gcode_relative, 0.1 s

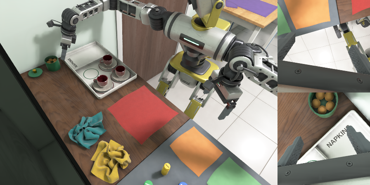R 416 -564 115, 28 -24 -93, -66 -75 -1, 89. L 303 218 222, 0 0 -100, -63 -78 0, 110. Base. Camera 813 236 750, -53 -38 -76, -63 78 5

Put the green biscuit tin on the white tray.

T1 G91 G1 X10.7 Y-10.6 Z-3.5 A0.2 B0.1 C-4.0 S89.2
